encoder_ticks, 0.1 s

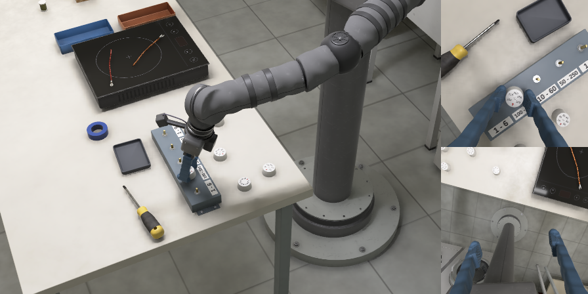R joints 115 34 -79 125 -100 121 -133, 327 -94 345, 0 0 -100, 11 -99 0, 124. L joints 81 12 -88 38 -110 84 -62, 740 107 59, 12 -24 -96, -88 -48 1, 33. Camera 1427 1086 1327, -45 -55 -71, -75 66 -4
3353,2440,1148,3472,911,3419,535,124,2971,2182,1049,2481,794,3008,1347,33

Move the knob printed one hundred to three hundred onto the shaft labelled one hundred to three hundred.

3353,2440,1147,3471,911,3419,534,124,2966,2180,1049,2476,794,3004,1346,0
